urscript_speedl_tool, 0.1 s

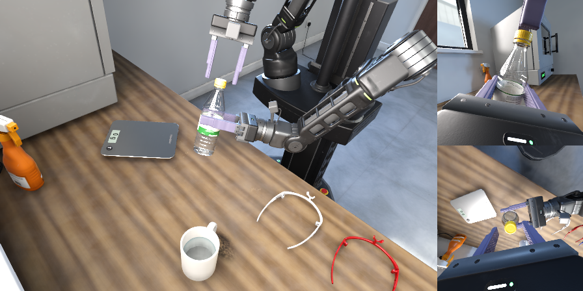R 38 405 715, -17 93 -32, 98 14 -12, 62. L 1 512 677, -98 -14 11, 6 34 94, 61. Camera 1557, 5 67 74, 100 -7 0

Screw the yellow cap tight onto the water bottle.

speedl(in_tool([0.034, -0.060, -0.082, 0.00, 0.00, 0.00]), a=5) # right
rq_move(63) # right
speedl(in_tool([-0.001, 0.005, 0.011, 0.00, 0.00, 0.00]), a=5) # left
rq_move(129) # left
